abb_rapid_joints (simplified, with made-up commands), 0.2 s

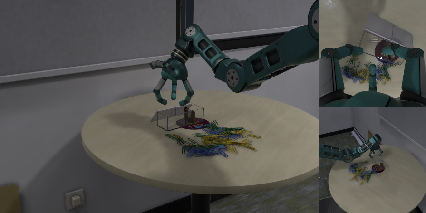R joints 1 50 66 42 -104 108, 636 63 95, 6 1 -100, -10 -100 -1, 51, tips 0 -34 141, 29 17 141, -29 17 141. Torso joints 547. Camera -437 793 524, 80 -50 -32, -53 -85 0
MoveAbsJ [1.1,50.2,65.9,42.0,-104.3,108.4], v10, fine, tool0;
g_MoveTo 50.8;
Set_thumb [0.0,-33.6,140.7];
Set_index [29.1,16.8,141.3];
Set_middle [-29.3,16.9,141.1];
Set_torso [547.3];

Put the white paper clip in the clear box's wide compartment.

MoveAbsJ [1.5,44.2,85.5,43.1,-108.1,117.8], v400, fine, tool0;
g_MoveTo 78.0;
Set_thumb [0.0,-49.4,152.3];
Set_index [42.6,24.8,151.9];
Set_middle [-41.4,24.0,151.4];
